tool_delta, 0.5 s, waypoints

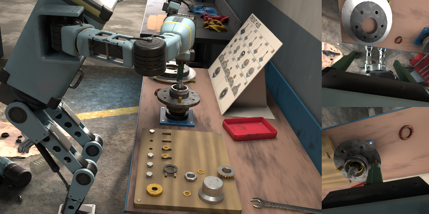R 111 531 1324, 0 100 0, -1 0 100, 0. L 58 445 1702, -22 94 -27, 6 -27 -96, 110. Base. Camera 654, 3 45 89, 100 -7 0

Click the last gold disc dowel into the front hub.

R500500510500500503500 L500500500 B500500500
